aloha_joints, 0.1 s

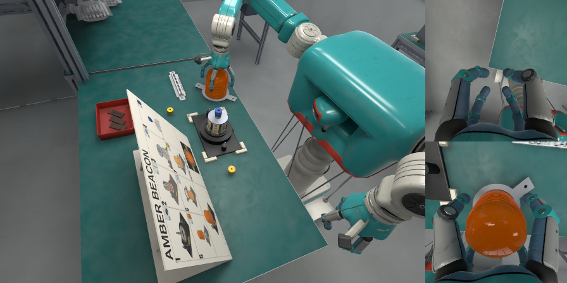R joints 92 98 -79 129 -76 82 6, 368 -365 825, 0 0 -100, -72 -69 0, 111, tips 0 -62 124, 62 0 123, 0 62 123, -62 0 124. L joints 95 80 -57 117 -67 103 27, 400 289 931, -1 1 -100, 81 -58 -1, 36, tips 0 25 123, 25 0 123, 0 -25 123, -25 0 123. Torso joints 255. Camera 733 271 1398, -30 -51 -81, -90 42 7
[1.657, 1.395, -1.001, 2.037, -1.178, 1.797, 0.468, 0.29, 0.000, 0.025, 0.123, 0.025, 0.000, 0.123, 0.000, -0.025, 0.123, -0.025, 0.000, 0.123, 1.602, 1.718, -1.376, 2.248, -1.335, 1.427, 0.101, 0.88, 0.000, -0.062, 0.124, 0.062, 0.000, 0.123, 0.000, 0.062, 0.123, -0.062, 0.000, 0.124, 0.255]

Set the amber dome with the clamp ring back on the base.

[1.657, 1.395, -1.001, 2.037, -1.178, 1.797, 0.468, 0.28, 0.000, 0.025, 0.123, 0.025, 0.000, 0.123, 0.000, -0.025, 0.123, -0.025, 0.000, 0.123, 1.603, 1.719, -1.375, 2.248, -1.334, 1.427, 0.101, 0.70, 0.000, -0.050, 0.124, 0.050, 0.000, 0.123, 0.000, 0.050, 0.123, -0.051, 0.000, 0.124, 0.255]
